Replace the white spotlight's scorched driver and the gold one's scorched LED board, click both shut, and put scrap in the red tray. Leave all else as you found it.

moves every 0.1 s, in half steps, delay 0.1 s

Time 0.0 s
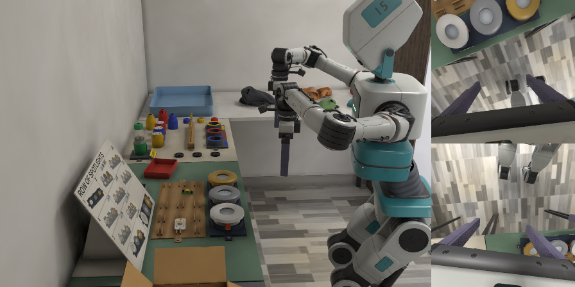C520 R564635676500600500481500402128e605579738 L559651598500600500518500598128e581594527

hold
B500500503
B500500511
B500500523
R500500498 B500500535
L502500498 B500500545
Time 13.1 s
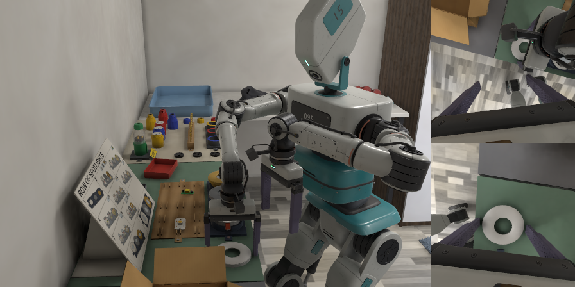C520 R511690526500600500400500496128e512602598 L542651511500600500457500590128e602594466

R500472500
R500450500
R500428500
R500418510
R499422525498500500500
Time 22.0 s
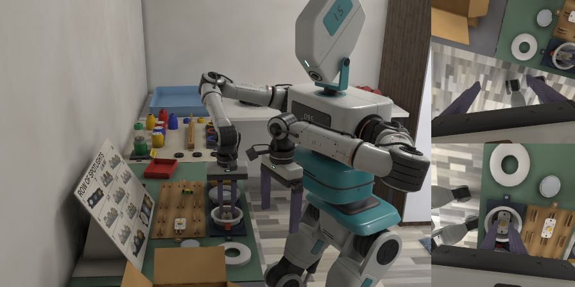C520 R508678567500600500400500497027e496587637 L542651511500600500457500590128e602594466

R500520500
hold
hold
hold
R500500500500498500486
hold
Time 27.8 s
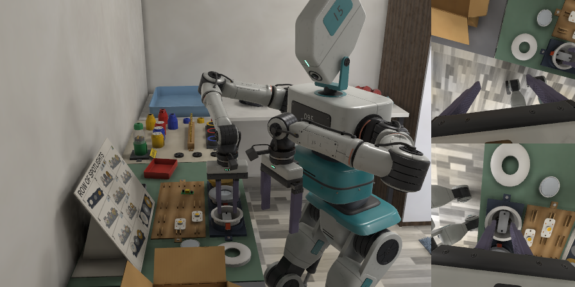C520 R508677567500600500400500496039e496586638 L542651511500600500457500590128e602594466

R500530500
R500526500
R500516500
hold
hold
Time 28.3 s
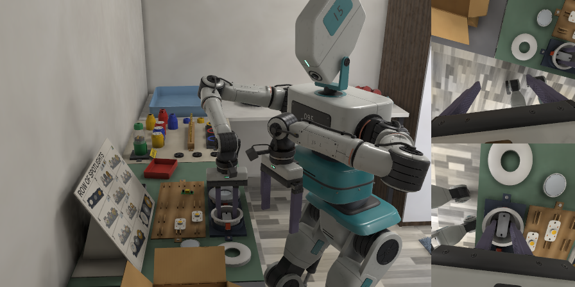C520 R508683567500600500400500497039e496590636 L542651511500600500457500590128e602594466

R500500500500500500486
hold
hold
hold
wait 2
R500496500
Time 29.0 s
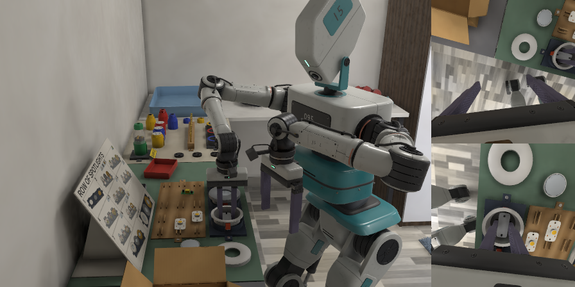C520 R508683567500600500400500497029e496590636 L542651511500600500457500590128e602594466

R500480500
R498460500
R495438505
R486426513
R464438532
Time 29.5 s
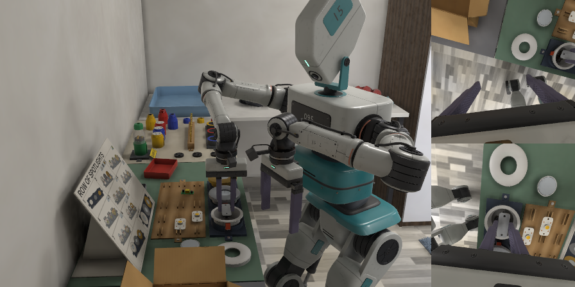C520 R507673567500600500400500497029e496586638 L542651511500600500457500590128e602594466

R441460551e500486561
R425480563e500496567
R418494568e502502567
R417502570
R419502570
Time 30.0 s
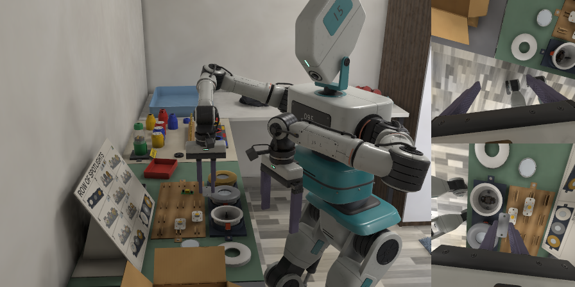C520 R489665583500600500400500497029e497583655 L542651511500600500457500590128e602594466

R418502568
R422506565
R436522554
R455542538
R474558522
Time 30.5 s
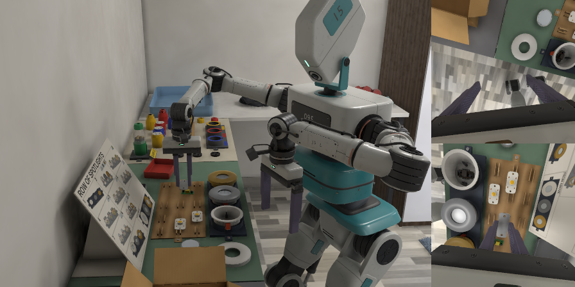C520 R470669599500600500400500497029e498588668 L542651511500600500457500590128e602594466

R489566508
R496564501
R500558500e494520489
R500542500e497512495
R500524500e497510495
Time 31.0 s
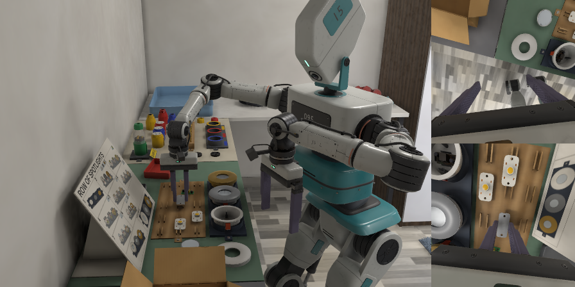C520 R467685601500600500400500497029e496595667 L542651511500600500457500590128e602594466

R500510500e500502500
hold
hold
hold
R500500500500500500513
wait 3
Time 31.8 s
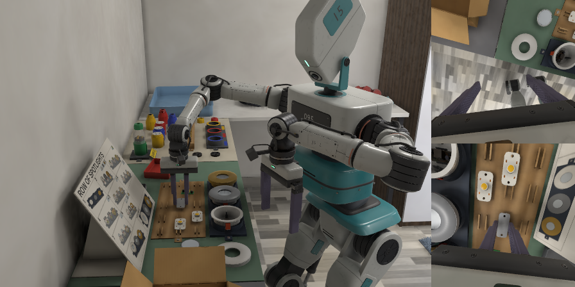C520 R467687601500600500400500497029e496596667 L542651511500600500457500590128e602594466

hold
hold
R500490500
R500474500
R500450498
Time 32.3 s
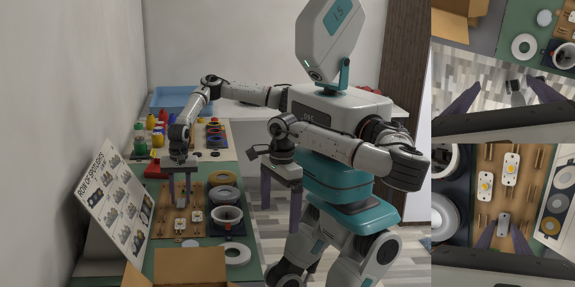C520 R467686601500600500400500497042e496595667 L542651511500600500457500590128e602594466

R502430498
R511424492
R527428480500502500500
R545446462500506500500
R564472446500512498500
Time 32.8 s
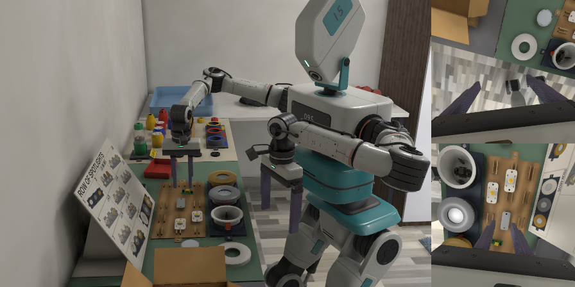C520 R471668598499600499400499498042e497588668 L542651511500600500457500590128e602594466

R576492435502514498505e496478452
R580498432500514500500
R580500432500512500500
R578500433500512500500
R576504435500514498500
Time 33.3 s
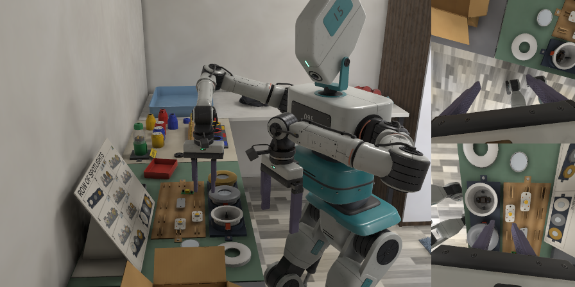C520 R492665581499600500400499510047e497583656 L542651511500600500457500590128e602594466

R571508440500514498500
R558522453500512500500e503496446
R542540465498506500500e501506457
R526548478
R512544491
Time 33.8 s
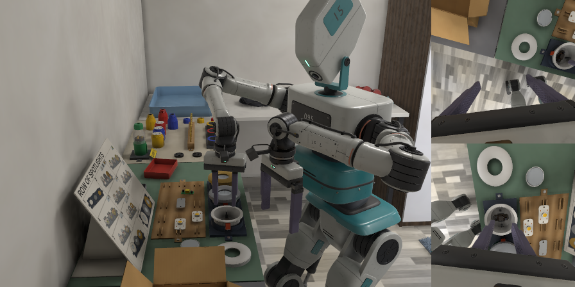C520 R507672567499600500402499519047e497582639 L542651511500600500457500590128e602594466

R504528497
R500512500
hold
hold
R498510500
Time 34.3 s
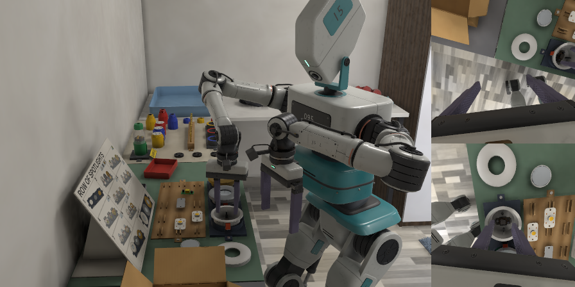C520 R508677567500600500402500519047e497585637 L542651511500600500457500590128e602594466

R498522500
R500530500
R500530500
R500526500
R500522500
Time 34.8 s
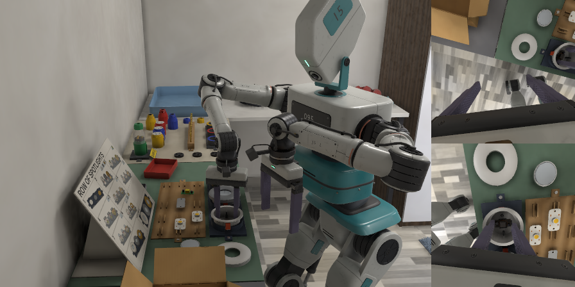C520 R508683567500600500402500519047e496588636 L542651511500600500457500590128e602594466

R500514500
hold
hold
R500500500500500500490
hold
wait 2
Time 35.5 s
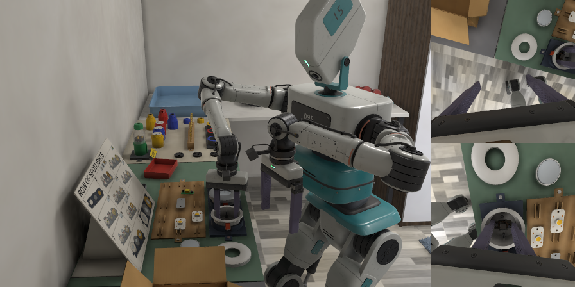C520 R508686567500600500402500519047e496590636 L542651511500600500457500590128e602594466

hold
hold
R500496500
R500480500
R500462500
R498440502
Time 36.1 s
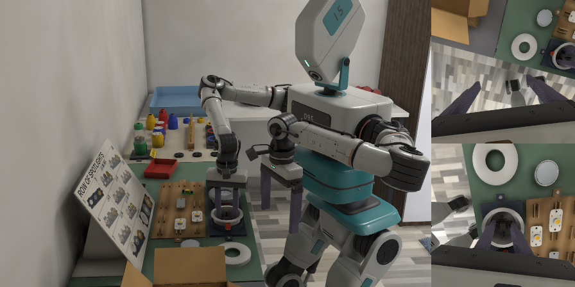C520 R508683567500600500402500519042e496589636 L542651511500600500457500590128e602594466

R497424505
R490422519
R479432537e508462547
R466454562502502498500
R457478580502504498500
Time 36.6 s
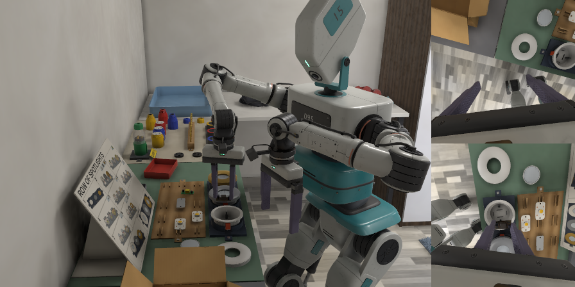C520 R505664572500600499402500519042e497580644 L542651511500600500457500590128e602594466

R449494590502506500500
R447500591502506500500
R450500592500504500500
R450500592500504502500
R448500593502504502500e525512579
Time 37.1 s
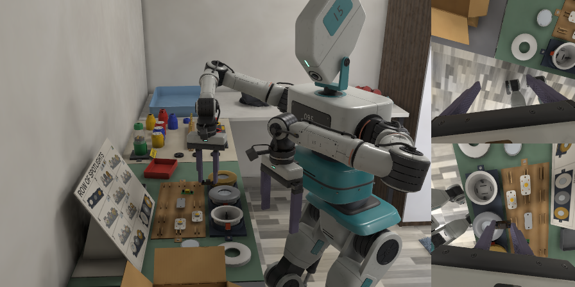C520 R491662597500600499403501524042e499582669 L542651511500600500457500590128e602594466

R447500591502506500500e527512570
R447500591e528516568
R448500593502504500500
R448500593502504502500
R450500592502506502500
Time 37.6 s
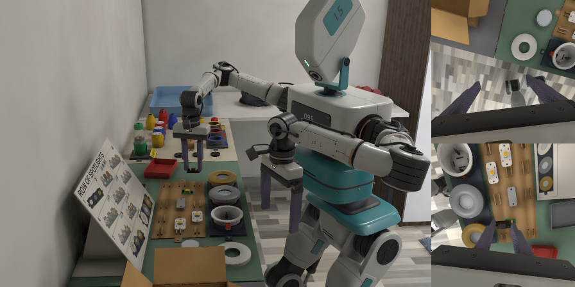C520 R477662622501600500404501528042e507587689 L542651511500600500457500590128e602594466

R450500592
R447500591500504500500
R447500591500504500500
R447502591502506502500e521506524
R450502592502506502500
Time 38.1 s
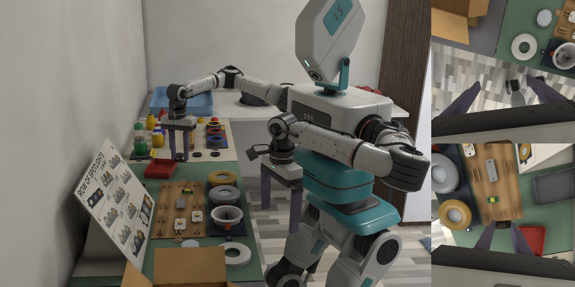C520 R463663647501600499405501532042e515593701 L542651511500600500457500590128e602594466

R449498590
R448500593500504500500
R448500593
R449502590502506502500
R452504584502506502500
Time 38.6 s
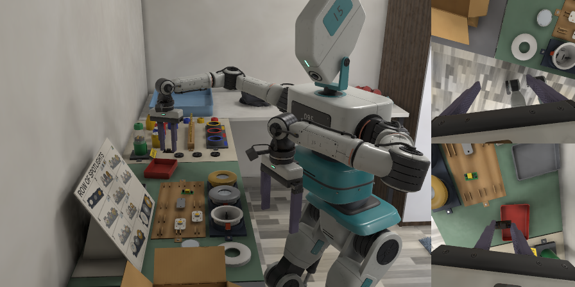C520 R449663673501600499407501536042e517595704 L542651511500600500457500590128e602594466

R457516570502504502500
R467530556
R477548537
R486558521e492506491
R494552509e495506495
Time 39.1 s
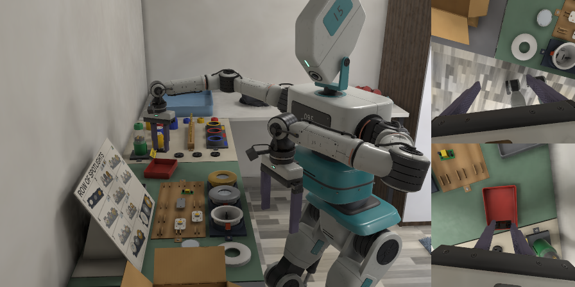C520 R440671688501600500408501538042e514597701 L542651511500600500457500590128e602594466

R498538502
R500522500
hold
hold
hold
hold
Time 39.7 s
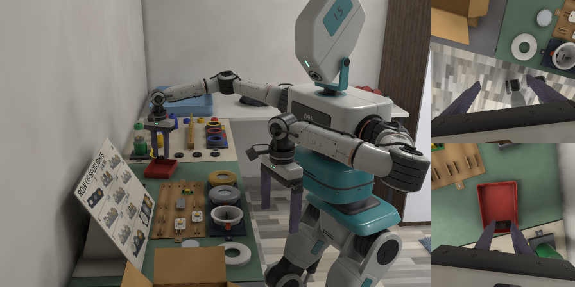C520 R440678689500600500408500538042e513599700 L542651511500600500457500590128e602594466

R507510492
R514520487
R511534492
R504542499
R500536500
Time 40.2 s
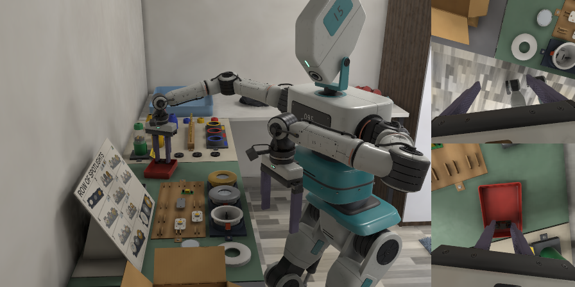C520 R442683687500600500408500538042e514600701 L543651511500600500457500590128e602594466

R500522500498502500500
R500510500
R500502500500500500500
R500500500
hold
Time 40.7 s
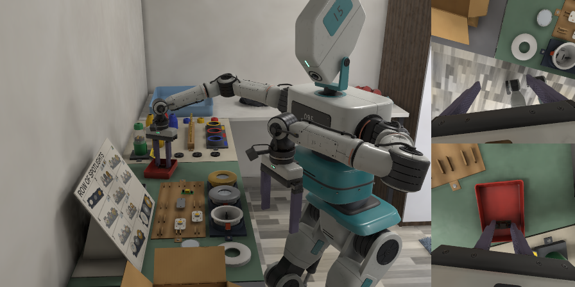C520 R442688687500600500408500539042e513601701 L542651511500600500457500590128e602594466

R500500500500500500510
R500500500500500500506
hold
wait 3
R500496500
R500482500
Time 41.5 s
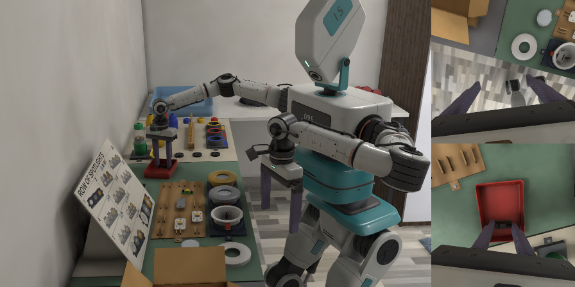C520 R442688687500600500408500539048e513601701 L542651511500600500457500590128e602594466

R500462500
R500438500
R503424495
R510422481
R519430463
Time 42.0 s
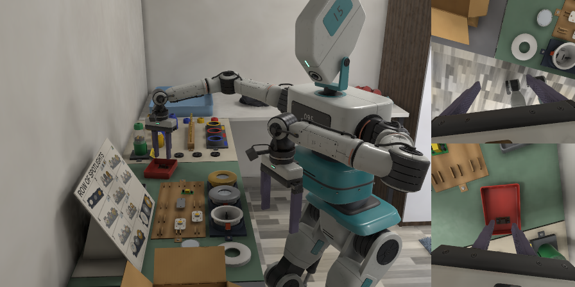C520 R442675687500600500408500539048e515598702 L542651511500600500457500590128e602594466

R531454441500498498500
R540476418500496498504e507488505
R546492409500496498500e502486500
R548498404500496498500
R548500404500496498500
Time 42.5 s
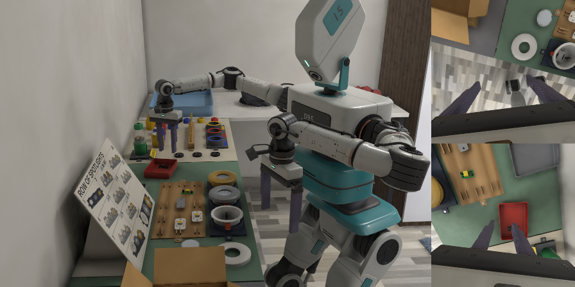C520 R450664669500600500407500537048e517595704 L542651511500600500457500590128e602594466

R548500406498496498500
R548500406498496498500
R548500406
R546502407498496498500
R543508411498496498500e474482465
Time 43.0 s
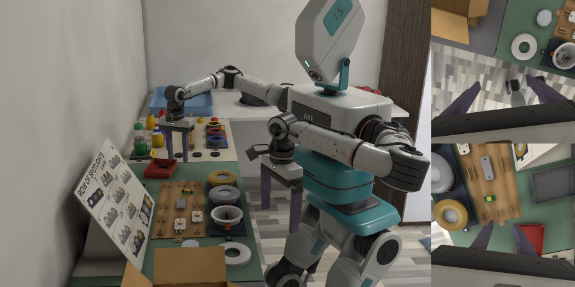C520 R464664644501600500406501534052e513593699 L542651511500600500457500590128e602594466

R534524430
R526540448498498498500
R516556468
R507562484
R503554493
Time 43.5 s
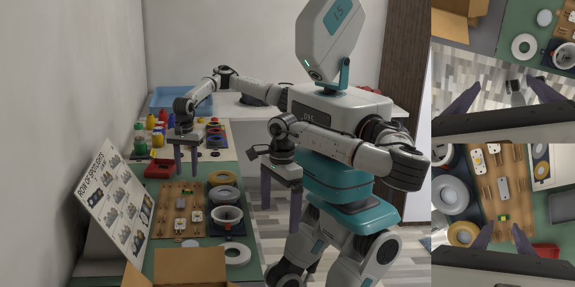C520 R472672627502600499405502531052e507592691 L542651511500600500457500590128e602594466

R500540498500500500500
R498520500
R500506502
hold
hold
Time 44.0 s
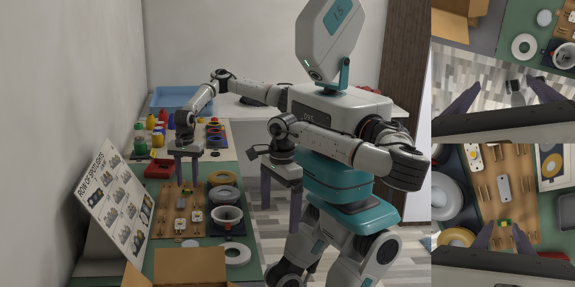C520 R472681626502600499405502531052e506594690 L542651511500600500457500590128e602594466

R496512503500498502500
R495524503501498504500
R496530503501498504500
R500528500
R500518500
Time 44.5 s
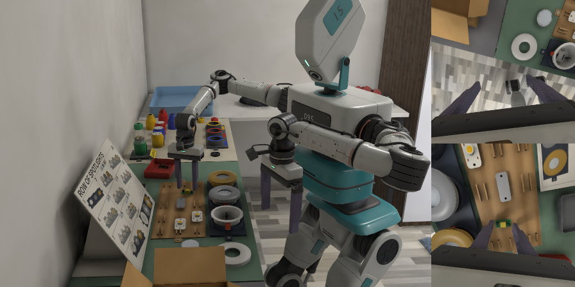C520 R472686626500600500405500530052e506596690 L542651511500600500457500590128e602594466

hold
hold
R500498500500500500486
hold
hold
hold
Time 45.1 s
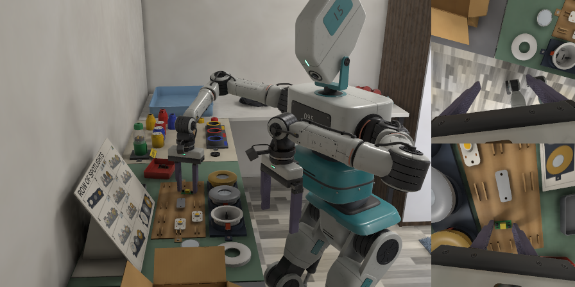C520 R472688626500600500405500530048e505597690 L542651511500600500457500590128e602594466

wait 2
R500498500500500500496
R500484500e502488500
R500464500
R500442500
R502426498
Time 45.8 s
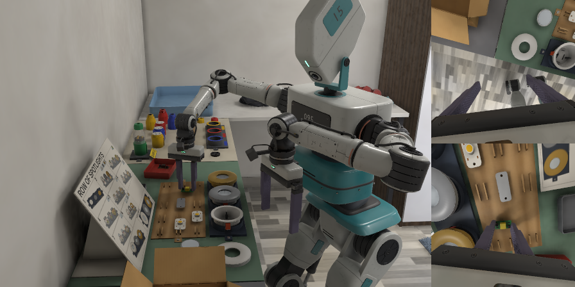C520 R472684626500600500405500530042e506595690 L542651511500600500457500590128e602594466

R506420491
R514424477
R527444454502498500500
R541466434502496500500e483466459
R549484420500494498500
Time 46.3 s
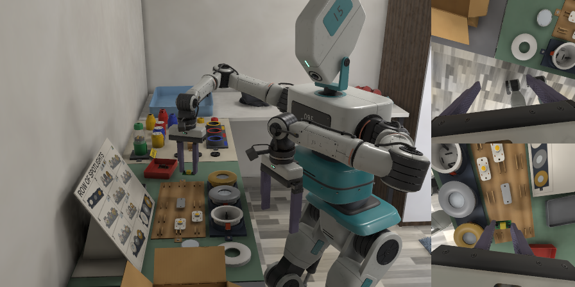C520 R475665621499600500404500530042e506589689 L542651511500600500457500590128e602594466

R552494416
R553500413500496500500
R555502413500494500500
R555502411
R553500411498496498500e486484421
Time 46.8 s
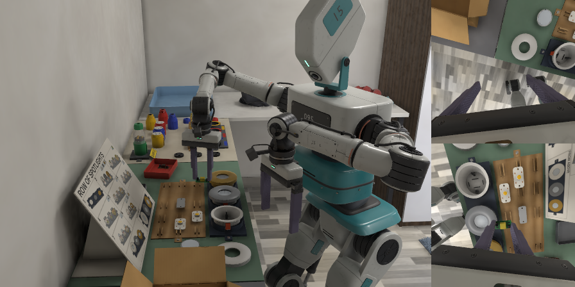C520 R489663598500600501403499525042e500583671 L542651511500600500457500590128e602594466

R552500414498494500500e491482418
R552500416498494500500e495488417
R549508420498496500500e498496421
R541516430498496500500e499504429
R530534449e498514443
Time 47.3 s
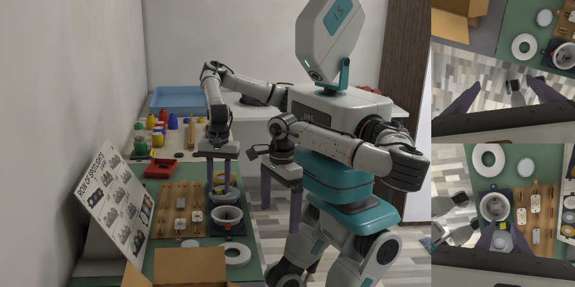C520 R503663575500600500402500521042e498579648 L542651511500600500457500590128e602594466

R520548467e498520460
R509546484
R503536493
R502520498
hold
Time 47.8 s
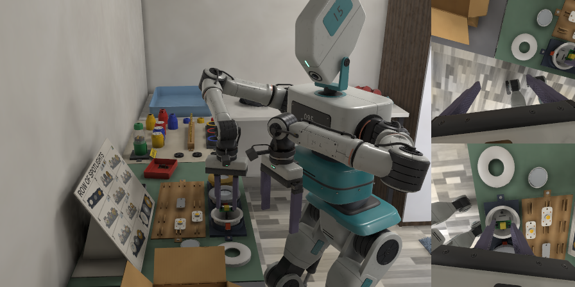C520 R508674567500600500402500520042e497584638 L542651511500600500457500590128e602594466

hold
hold
R500510502502498500500
R500522502
R500528500
R500528500
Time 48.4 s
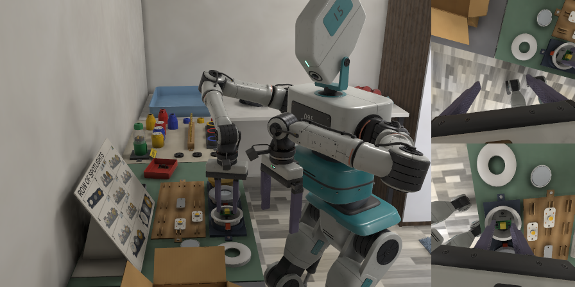C520 R508677567500600501402500519042e497585637 L542651511500600500457500590128e602594466

R500526500
R500522500
R500518500
R500514500
R500510500
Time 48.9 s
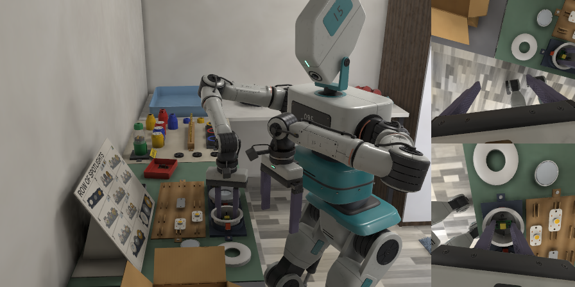C520 R508684567500600500402500519042e496589636 L542651511500600500457500590128e602594466

R500508500
R500506500
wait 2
R500502500500500500510
R500502500500500500506
hold
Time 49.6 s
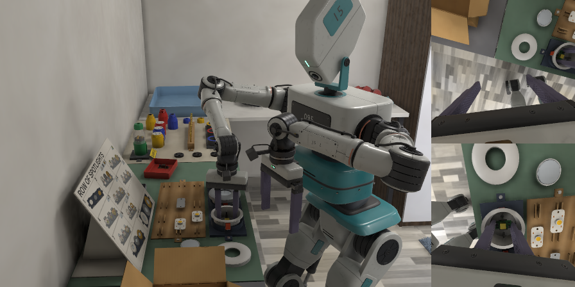C520 R508685567500600500402500519042e496590635 L542651511500600500457500590128e602594466

hold
hold
hold
hold
hold
R500490500
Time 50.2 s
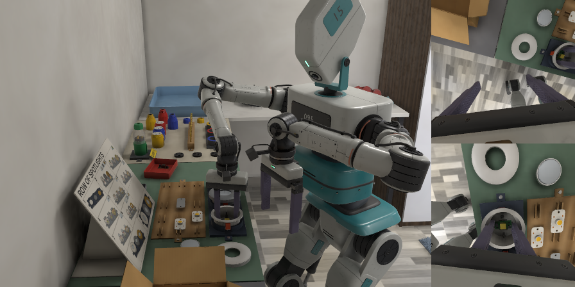C520 R508686567500600500402500519048e496590635 L542651511500600500457500590128e602594466

R500474500
R498454500
R498434502
R488428511
R472432524500496498500
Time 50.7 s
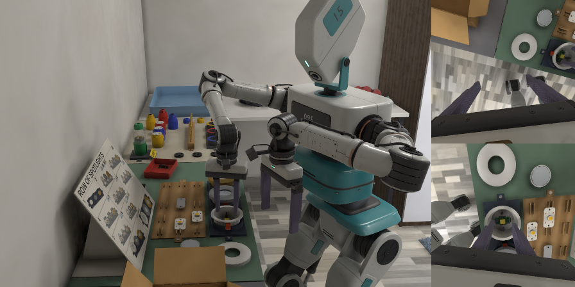C520 R508674567500600500402500519048e496585637 L542651511500600500457500590128e602594466

R453452538500492498500e501480555
R436476554500490500500
R427492562502488500494
R422498565502486500500
R422502565500488502500
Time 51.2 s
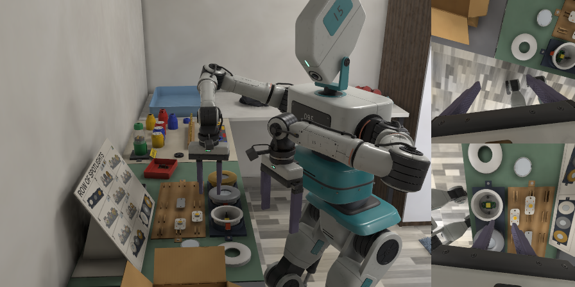C520 R492665580501600500401501510048e497582652 L542651511500600500457500590128e602594466

R424502565500488502500
R425504563500486502500
R429508560500486500500e506508538
R441520549502488500500e503512526
R456536536e499520515
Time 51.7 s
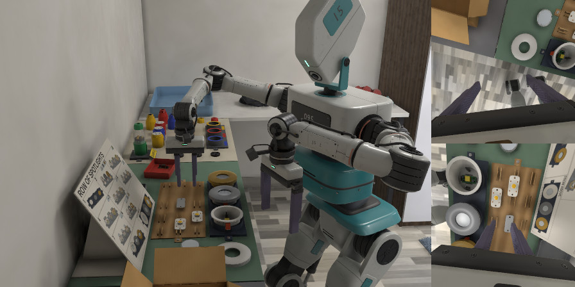C520 R472667597500600499400500498042e498586666 L542651511500600500457500590128e602594466

R474554522e497522507
R486562511500500502500
R496556503
R500544500
R500528500
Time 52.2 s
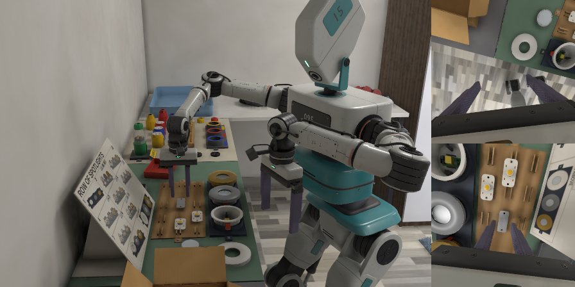C520 R467681602500600500400500496042e497592668 L542651511500600500457500590128e602594466

R500512500
hold
hold
hold
R500508500
R500516498
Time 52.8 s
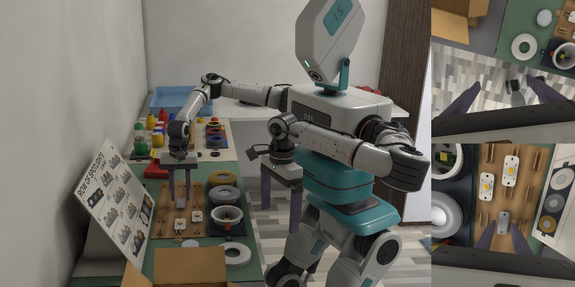C520 R467683602500600500400500496042e496594667 L542651511500600500457500590128e602594466

R500518498
R500514500
R500508500
R500504500
hold
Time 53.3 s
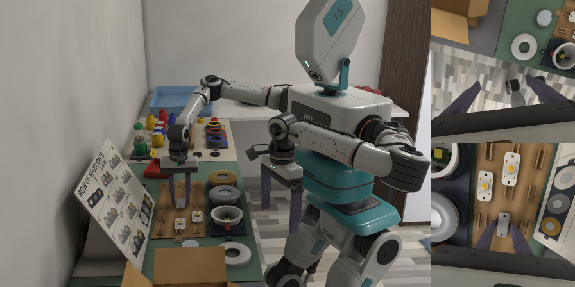C520 R467687601500600500400500496042e496596667 L542651511500600500457500590128e602594466

R500500500500500500484
hold
hold
hold
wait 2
R500498500
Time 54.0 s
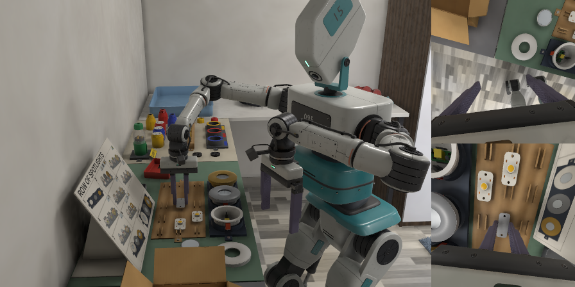C520 R467687601500600500400500496029e496596667 L542651511500600500457500590128e602594466

R500482500500500500496
R500462500
R502440500
R505426497
R516424487
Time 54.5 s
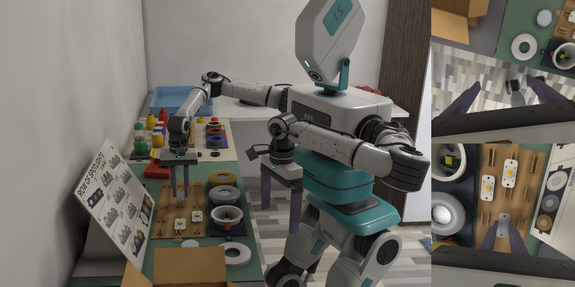C520 R467677601500600500400500496029e497593668 L542651511500600500457500590128e602594466

R533434473
R556458454e501470475
R571482440500500498500e498474462
R578496433
R578500433
